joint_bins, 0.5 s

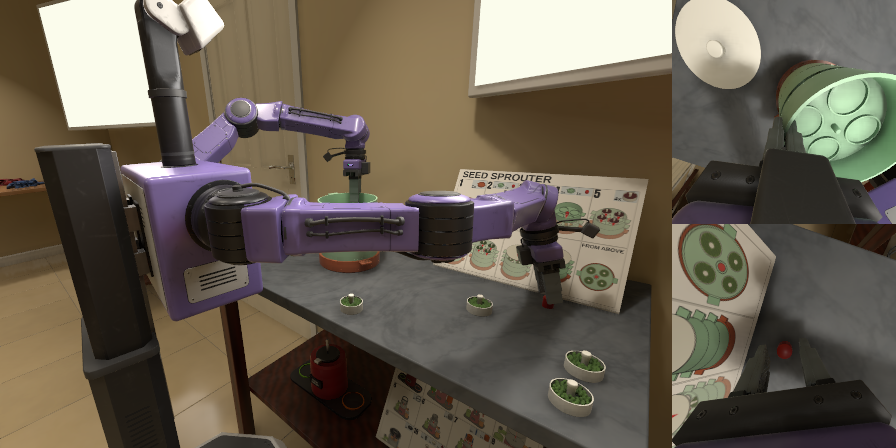R joints 90 49 84 55 -72 -93 -93, 651 -483 36, 16 -21 -97, -78 -62 0, 42. L joints 132 5 42 67 -2 -94 6, 567 63 181, -6 -4 -100, -85 -53 7, 7. Torso joints 645. Base. Camera -106 -715 396, 58 76 -28, 79 -61 -4

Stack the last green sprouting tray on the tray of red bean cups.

127 127 127 127 127 131 127 115 126 128 126 130 125 134 126 1 128 128 128 128
